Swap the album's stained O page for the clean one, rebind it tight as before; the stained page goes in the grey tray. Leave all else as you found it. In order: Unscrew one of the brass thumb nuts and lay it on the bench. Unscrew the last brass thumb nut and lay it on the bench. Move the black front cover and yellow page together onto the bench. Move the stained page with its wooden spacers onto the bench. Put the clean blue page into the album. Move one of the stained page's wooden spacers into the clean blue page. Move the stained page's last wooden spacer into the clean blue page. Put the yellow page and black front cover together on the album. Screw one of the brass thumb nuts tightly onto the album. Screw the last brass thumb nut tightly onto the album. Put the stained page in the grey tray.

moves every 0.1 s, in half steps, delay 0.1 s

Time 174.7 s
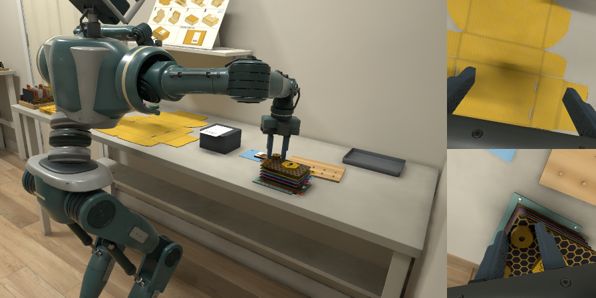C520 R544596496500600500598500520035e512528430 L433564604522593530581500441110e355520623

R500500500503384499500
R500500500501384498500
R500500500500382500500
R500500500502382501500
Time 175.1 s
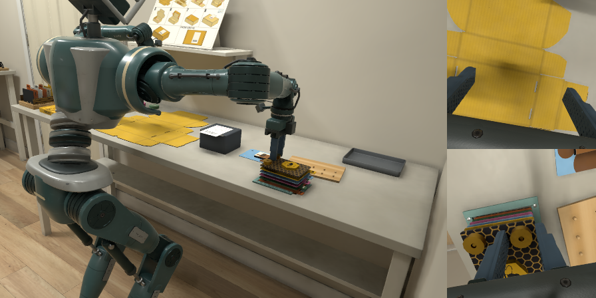C520 R544596496500600500546500589035e512529429 L433564604522593530581500441110e355520623

R500500500502382501500
R500500500501382498500
R500500500501382498500
R500500500502392501500
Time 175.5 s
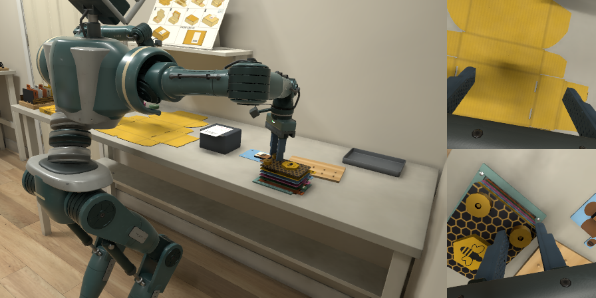C520 R544596496500600500459500591035e512529430 L433564604522593530581500441110e355520623

R500500500502432501500
R500500500500476500500
R500500500500496500500
hold
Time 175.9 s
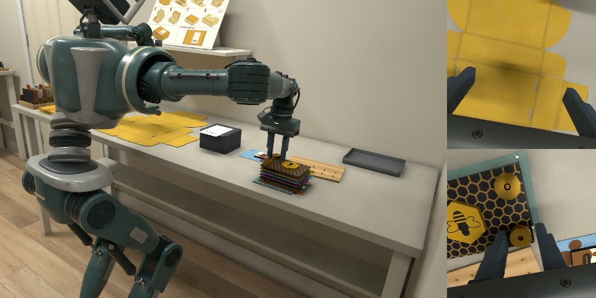C520 R544596496500600500419500558035e512529429 L433564604522593530581500441110e355520623

hold
R500500500500550500484
R500500500498600499500
R500500500498616499500
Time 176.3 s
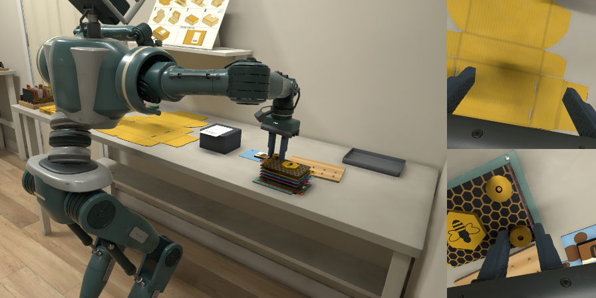C520 R544596496500600500436500577026e512529429 L433564604522593530581500441110e355520623

R500500500500618500500
R500500500500618500500
R500500500497618501500
R500500500497618501493
